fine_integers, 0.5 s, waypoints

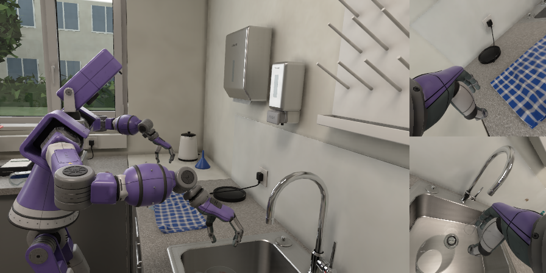R 513 -495 1057, 12 -6 -99, 89 -44 14, 50, tips 15 14 124, 21 79 125, 4 79 125, -13 80 121. L 447 325 1073, 1 -1 -100, -99 17 -1, 50, tips 15 -14 124, 21 -79 126, 4 -80 126, -12 -79 121. Camera 220 -1231 1524, 28 94 -19, 96 -28 4
51250,-49484,105687,25683,15914,1069,5007,1499,1426,12445,2110,7924,12490,412,7943,12530,-1252,7984,12145,44734,32452,107340,-20223,24020,-127,5043,1464,-1407,12442,2110,-7937,12567,387,-7964,12550,-1215,-7933,12149

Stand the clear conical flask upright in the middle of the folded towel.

52063,-52083,105290,25907,14972,1318,5033,1512,1437,12444,2107,7940,12492,415,7947,12527,-1249,7900,12147,45032,32876,107276,-20231,24011,-123,5029,1478,-1386,12442,2107,-7953,12568,391,-7968,12547,-1212,-7948,12151
